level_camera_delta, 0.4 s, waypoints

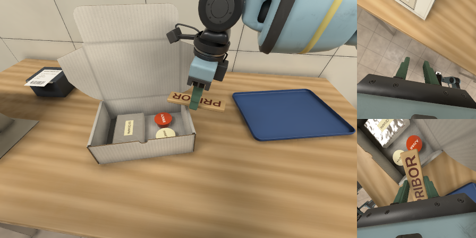R 46 261 333, -13 99 5, 30 0 95, 38. L -487 252 20, -5 94 34, 99 -1 16, 36. Base. Head -10 45. Camera 1200, 0 71 71, 100 0 0

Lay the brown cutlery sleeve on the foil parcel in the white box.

R332505486501449500494 L500500500500500500500 B500500500
